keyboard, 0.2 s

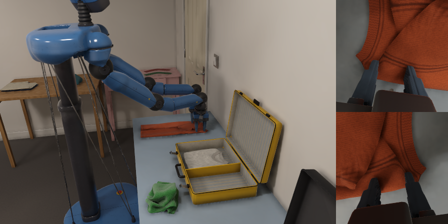R 181 808 1559, -1 100 7, 100 0 9, 41. L 166 807 1689, 0 100 -7, -100 -1 -9, 43. Base. Camera 831, -1 40 92, 100 4 0

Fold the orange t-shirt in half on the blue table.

L> a1 f1 w1 x1
